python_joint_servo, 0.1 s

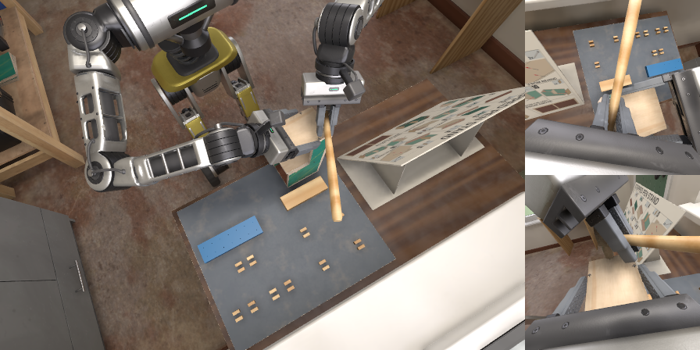R joints 65 28 -59 100 -84 53 -27, 458 66 253, 8 88 -47, 100 -9 0, 86. L joints 98 39 -82 104 -93 79 33, 497 95 275, 36 -25 -90, -54 -84 2, 12. Torso joints 390. Base. Camera 686 -160 806, -32 15 -94, 56 83 -6
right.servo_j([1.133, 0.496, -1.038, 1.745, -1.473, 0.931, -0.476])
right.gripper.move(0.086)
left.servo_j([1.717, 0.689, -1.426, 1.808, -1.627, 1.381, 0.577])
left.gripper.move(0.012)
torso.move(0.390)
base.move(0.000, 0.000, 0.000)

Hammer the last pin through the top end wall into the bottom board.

right.servo_j([1.128, 0.493, -1.042, 1.741, -1.479, 0.927, -0.482])
right.gripper.move(0.079)
left.servo_j([1.708, 0.683, -1.425, 1.804, -1.631, 1.368, 0.580])
left.gripper.move(0.003)
